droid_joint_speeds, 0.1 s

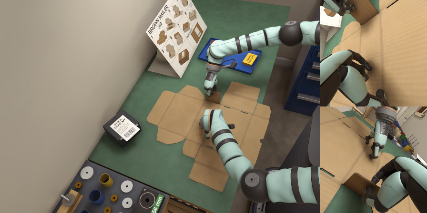R joints 62 30 -60 43 135 -74 -50, 557 -118 47, -12 11 -99, 18 98 9, 0, tips 17 27 92, 17 39 90, 6 38 52. L joints 58 26 -67 70 71 -59 15, 534 49 5, 2 21 -98, -58 80 16, 29, tips 13 -11 91, 13 -68 91, 5 -37 62. Torso joints 335. Base. Camera 357 588 996, 34 -49 -81, -90 -41 -13

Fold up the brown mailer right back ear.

[0.00, 0.00, 0.00, 0.00, 0.00, 0.00, 0.00, 1.00, 0.000, 0.000, 0.000, 0.000, 0.000, 0.000, 0.000, 0.000, 0.000, 0.00, 0.00, 0.00, 0.00, 0.00, 0.00, 0.00, 0.65, 0.000, 0.000, 0.000, 0.000, 0.000, 0.000, 0.000, 0.000, 0.000, 0.000, 0.000, 0.000, 0.00]
